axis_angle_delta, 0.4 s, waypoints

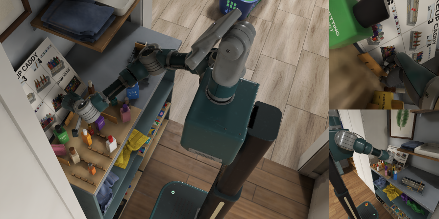R 631 -77 47, 13 -50 -86, 99 2 14, 16, tips 15 31 124, 24 62 126, 6 62 125, -10 40 66, -22 39 59. Base. Camera 42 571 1321, 15 -52 -84, -93 -36 6

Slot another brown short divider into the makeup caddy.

position: 0.0 -0.1 -0.2; rotation: 0.43 -0.68 0.59 0.1; gripper: 0.6; thumb: 0.0 0.5 0.0; index: 0.0 -0.6 0.0; middle: 0.0 -0.5 0.0; ring: 0.0 0.0 -0.1; little: 0.1 0.0 0.0
base: 0.0 0.0 0.0
